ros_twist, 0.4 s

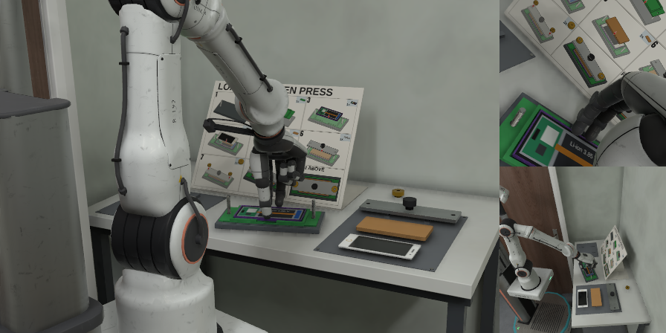R 521 192 43, 1 0 -100, 88 47 1, 50, tips 20 31 177, 34 100 178, 9 104 178, -14 61 79, -31 60 72. Base. Camera -497 -710 519, 70 66 -27, 68 -73 -3

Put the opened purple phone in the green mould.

twist: {linear: {x: 0.000, y: 0.000, z: -0.008}, angular: {x: 0.00, y: 0.00, z: 0.00}}
gripper: {position: 0.035}
thumb: {thumb_x: 0.000, thumb_y: 0.000, thumb_z: 0.000}
index: {index_x: 0.000, index_y: 0.000, index_z: 0.000}
middle: {middle_x: 0.000, middle_y: 0.000, middle_z: 0.000}
ring: {ring_x: 0.000, ring_y: 0.000, ring_z: 0.000}
little: {little_x: 0.000, little_y: 0.000, little_z: 0.000}
cmd_vel: {linear: {x: 0.000, y: 0.000}, angular: {z: 0.000}}
